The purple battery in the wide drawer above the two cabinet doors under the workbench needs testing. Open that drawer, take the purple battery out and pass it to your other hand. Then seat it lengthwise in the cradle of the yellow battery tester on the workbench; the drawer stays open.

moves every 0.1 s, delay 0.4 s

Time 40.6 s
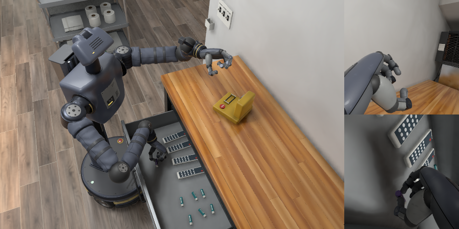C552 R476837439484576437590538523002t518534606i518557608m506545563r490543556l478541551e445776386 L550691443524538411422563506018t517477606i517432608m506456574r490459566l479461560e514745546

R497470539508485504500 L495521481508515495500
R498466536508484503500 L489525486509515496500
R498462532509484502500 L483528490511514497500
R499459527509485501500 L477530496512514499500
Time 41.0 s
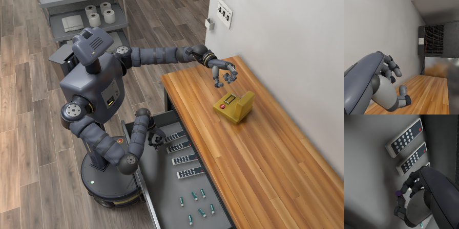C552 R475828458492581441580541545002t518534606i518557608m506545563r490543556l478541551e452774395 L552698432510547413433568530015t517474606i517432607m506457574r490460566l478461559e514743542

R501457520509485499500e505480498 L471531502513513500500e499504508
R503456513509485498500 L469530508513513501500e499504512
R505455506509485496500 L469528510513513501500
R507455498509486494500 L471525510514513500500
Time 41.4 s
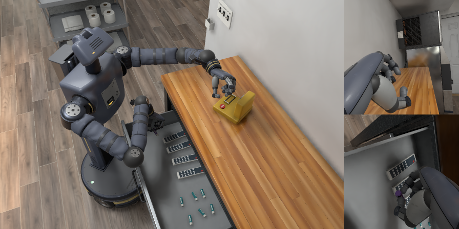C552 R474815471500586450567537564002t518534606i518557608m506545563r490543556l478541551e457768400 L546709428496558419443566550015t517474607i517431607m506457574r490460566l479461559e514744541

R510457489508487492500 L473523509514513500500
R511460482507487490500 L475521510513513500500
R512464477507488489500 L476520512513513500500
R513468474507488488500 L477518512512514499500
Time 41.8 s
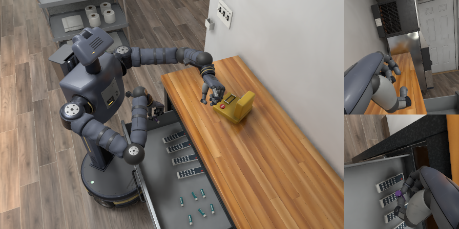C552 R476796477514592463552525582002t518534606i518557608m506545563r490543556l478541551e456760395 L532722431481572433454554571015t517474607i517431607m506457574r490460566l479461559e514746545

R515471471506489488500 L479517510512514499500
R516473469505490487500 L480517509512514499500
R517475469504490486500 L481516509512515499500
R517476470503489486500 L482516510511515499500
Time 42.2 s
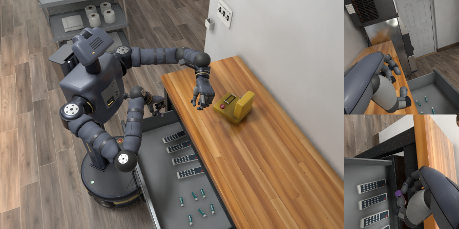C552 R482779469534591478538509592002t518534606i518557608m506545563r490543556l478541551e446757381 L521732437471583453469539587015t517474607i517431607m506457574r490460566l479461559e514746545

R517477472503489486500 L483516509510515499500
R515479474502491487500 L484515508509513499500e500495492
R513484477501493489500 L487512507508511499500
R510489483501495492500 L490507506506508499500
